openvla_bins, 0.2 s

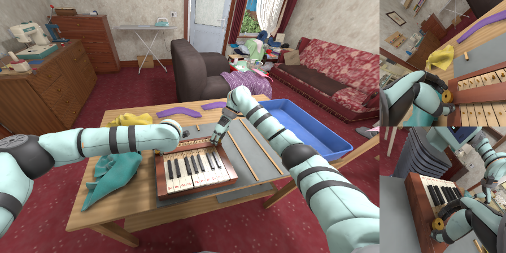R 128 61 606, -4 72 69, -73 45 -51, 31, tips 12 18 104, 20 61 105, 5 61 105. L -131 98 555, -4 72 69, 73 49 -48, 31, tips 13 -17 105, 20 -62 106, 6 -61 105. Base. Head -12 33. Camera 547, 4 -72 -69

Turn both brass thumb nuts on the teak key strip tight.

130 127 129 128 129 129 73 129 132 128 128 125 128 128 124 128 128 128 128 128 128 128 68 128 123 128 128 133 128 128 132 128 128 128 128 128 128
